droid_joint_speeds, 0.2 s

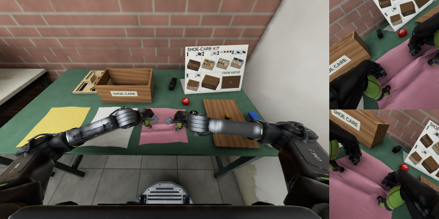R joints 61 40 -83 125 -153 78 -92, 430 -66 15, 4 18 -98, 100 3 4, 40, tips 16 24 124, 21 78 126, 4 79 125, -12 82 122, -28 84 109. L joints 48 40 -66 122 29 -76 67, 443 77 15, 1 -17 -99, -99 16 -4, 33, tips 16 -27 123, 21 -73 124, 4 -79 124, -13 -80 122, -28 -82 109. Torso joints 360. Base. Head 0 49. Camera 99 0 526, 66 0 -75, 0 -100 0

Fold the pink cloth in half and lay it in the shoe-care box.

[0.00, 0.00, 0.00, 0.01, 0.00, 0.01, 0.01, 0.36, -0.001, -0.005, -0.001, 0.000, 0.000, 0.000, 0.000, 0.005, 0.001, 0.000, 0.000, 0.000, 0.000, 0.000, 0.000, 0.00, 0.00, 0.00, 0.01, 0.00, -0.01, 0.00, 0.41, -0.008, 0.130, 0.019, 0.000, -0.075, 0.008, 0.000, -0.039, 0.008, 0.000, -0.033, 0.000, -0.001, -0.027, 0.000, 0.000, 0.000, 0.000, 0.00, 0.00, 0.00]
